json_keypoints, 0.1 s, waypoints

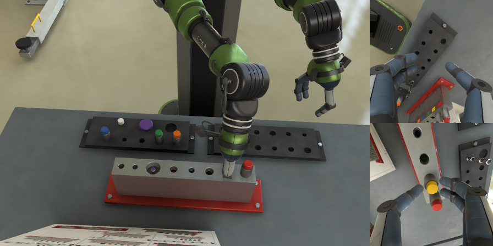R 638 68 171, -13 1 -99, -98 14 13, 29, tips 0 -23 146, 12 23 147, -12 23 146. L 442 293 187, 0 0 -100, 87 49 0, 50, tips 0 34 146, 12 -33 147, -12 -33 147. Base. Camera 1092 -9 861, -64 -4 -77, -7 100 0
{"right": {"points": [653.7, 66.4, 289.7, 662.3, 64.4, 167.6, 614.2, 71.3, 173.9], "thumb": [0.0, -23.3, 145.6], "index": [11.5, 22.9, 146.6], "middle": [-11.5, 22.7, 146.3]}, "left": {"points": [441.4, 293.0, 307.2, 472.2, 309.7, 187.2, 411.3, 275.4, 187.1], "thumb": [0.0, 34.1, 145.8], "index": [11.5, -33.0, 146.5], "middle": [-11.5, -32.7, 146.8]}, "base": [0.0, 0.0, 0.000]}

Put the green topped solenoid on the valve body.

{"right": {"points": [652.9, 64.1, 304.6, 662.4, 63.2, 182.3, 612.6, 70.3, 189.0], "thumb": [0.0, -23.2, 145.1], "index": [11.5, 23.1, 146.6], "middle": [-11.5, 23.3, 146.2]}, "left": {"points": [441.8, 292.5, 307.3, 472.5, 309.2, 187.3, 411.5, 274.9, 187.3], "thumb": [0.0, 34.2, 145.8], "index": [11.5, -33.1, 146.5], "middle": [-11.5, -32.8, 146.7]}, "base": [0.5, -0.7, 0.001]}
